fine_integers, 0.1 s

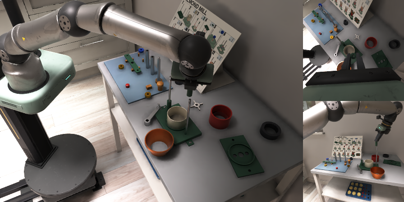R 711 23 264, -8 49 -87, 99 17 0, 16. Camera 821 -591 806, -26 66 -71, 93 36 -1
71146,2312,26439,-17490,-20680,-4623,1612

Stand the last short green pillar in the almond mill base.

71603,1661,25957,-17556,-20654,-4667,0
